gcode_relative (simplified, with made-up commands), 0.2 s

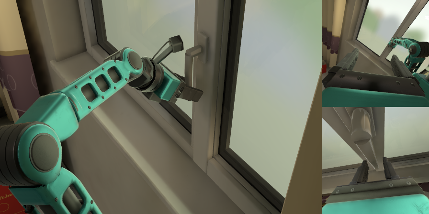R 307 -563 1270, 1 -77 -64, -100 0 0, 44. L 291 90 1397, 46 -89 -7, -85 -46 27, 94. Camera -300 -100 1907, 63 -40 -67, -56 -83 -3

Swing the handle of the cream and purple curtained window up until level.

T1 G91 G1 X-0.3 Y-5.8 Z-5.1 A0.0 B0.0 C0.0 S3.8
